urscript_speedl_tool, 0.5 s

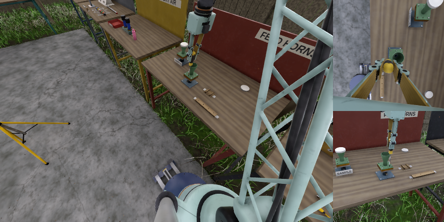R 178 440 742, -3 100 5, 86 0 52, 31. Camera 710, 0 84 55, 100 0 0

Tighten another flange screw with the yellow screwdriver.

speedl(in_tool([-0.035, 0.029, 0.003, 0.06, -0.01, -1.38]), a=5)
rq_move(255)
